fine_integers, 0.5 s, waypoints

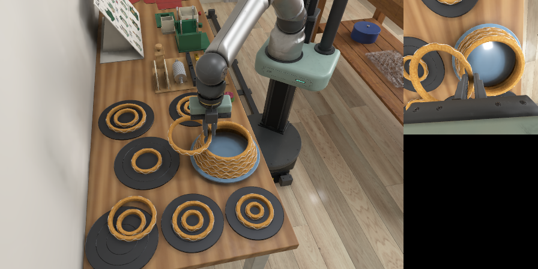R 687 -26 945, 0 0 -100, -56 83 0, 12. Camera 1236 255 1621, -58 -33 -75, -49 87 0
68743,-2603,94489,-9110,30053,-75,1161

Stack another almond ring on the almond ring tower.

64646,6974,94828,-4922,31006,-103,928
